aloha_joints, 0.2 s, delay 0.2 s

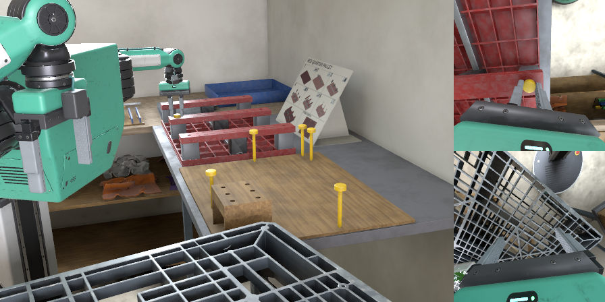R joints 122 84 -85 133 -61 114 -125, 326 -390 335, 0 0 -100, 0 100 0, 110. L joints 91 137 -95 84 90 -86 51, -4 841 116, 1 1 -100, -97 -26 -1, 25. Torso joints 643. Base. Camera 768 -1018 576, -28 91 -29, 96 29 -4
[1.594, 2.395, -1.653, 1.459, 1.569, -1.493, 0.898, 0.23, 2.128, 1.472, -1.479, 2.316, -1.061, 1.992, -2.184, 1.00, 0.643, 0.000, 0.000, 0.000]

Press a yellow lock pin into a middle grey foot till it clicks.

[1.581, 2.401, -1.636, 1.470, 1.583, -1.508, 0.901, 0.00, 2.130, 1.475, -1.478, 2.311, -1.061, 1.996, -2.190, 1.00, 0.642, 0.000, 0.000, 0.000]
